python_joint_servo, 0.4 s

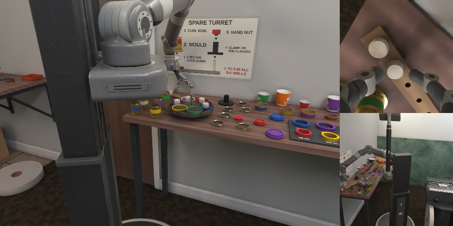R joints -55 71 37 68 -62 64 74, 239 660 50, 0 0 -100, 99 11 1, 40, tips 0 -33 176, 30 125 157, 0 30 178, -30 124 157. Torso joints 890. Base. Camera 115 -693 458, 8 92 -39, 100 -9 -1
arm.servo_j([-0.961, 1.241, 0.642, 1.181, -1.076, 1.119, 1.293])
arm.gripper.move(0.040)
arm.move_thumb(0.000, -0.033, 0.176)
arm.move_index(0.030, 0.125, 0.157)
arm.move_middle(0.000, 0.030, 0.178)
arm.move_ring(-0.030, 0.124, 0.157)
torso.move(0.890)
base.move(0.000, 0.000, 0.000)

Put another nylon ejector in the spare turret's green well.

arm.servo_j([-0.965, 1.254, 0.636, 1.176, -1.077, 1.106, 1.300])
arm.gripper.move(0.025)
arm.move_thumb(0.000, -0.025, 0.176)
arm.move_index(0.030, 0.124, 0.157)
arm.move_middle(0.000, 0.022, 0.178)
